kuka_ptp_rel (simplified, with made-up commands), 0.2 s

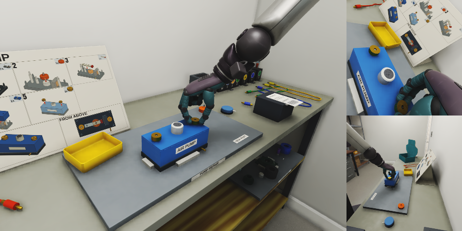R joints 24 74 39 103 21 -11 -89, 518 156 97, 1 0 -100, 65 76 0, 18, tips 15 29 124, 24 61 126, 6 63 125, -10 41 61, -22 40 56. Torso joints 890. Camera 72 455 369, 80 -41 -45, -43 -90 5

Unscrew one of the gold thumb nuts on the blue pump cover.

PTP_REL {A1 -3.07, A2 0.85, A3 -2.41, A4 -9.43, A5 -7.11, A6 21.06, A7 -10.23}
GRIP(3.4)
